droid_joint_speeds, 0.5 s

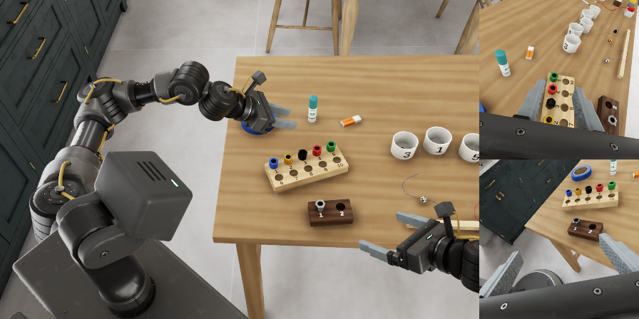R joints 56 49 -36 110 -70 21 -107, 502 -173 212, 6 87 -49, 97 -16 -16, 110. L joints 71 48 -63 112 -50 -26 -79, 642 188 200, 69 -48 -55, -55 -83 3, 40. Torso joints 688. Camera 2 -309 1050, 42 46 -78, 67 -74 -8

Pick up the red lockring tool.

[0.26, -0.13, -0.33, -0.22, 0.00, -0.03, -0.14, 0.00, -0.09, -0.27, -0.17, -0.51, 0.07, 0.14, -0.42, 0.67, 0.001]
